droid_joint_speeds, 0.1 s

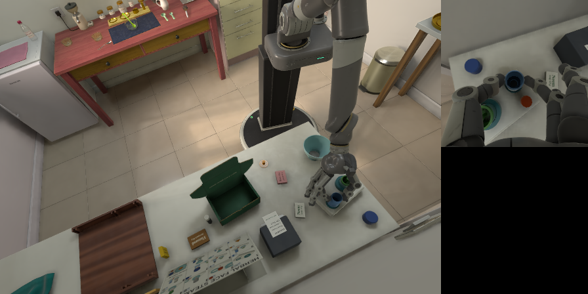R joints 1 44 0 110 27 -19 80, 741 -40 100, 64 -12 -76, -17 -98 0, 35, tips 0 -30 175, 30 94 176, 0 28 178, -30 95 177. Torso joints 774. Base. Camera 974 -385 951, -54 -4 -84, 15 98 -15

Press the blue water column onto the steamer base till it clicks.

[0.00, 0.01, 0.00, -0.01, 0.00, 0.00, 0.00, 0.74, 0.000, 0.000, 0.000, 0.000, 0.000, 0.000, 0.000, 0.009, 0.001, 0.000, 0.000, 0.000, 0.002, 0.000, 0.000, 0.00]
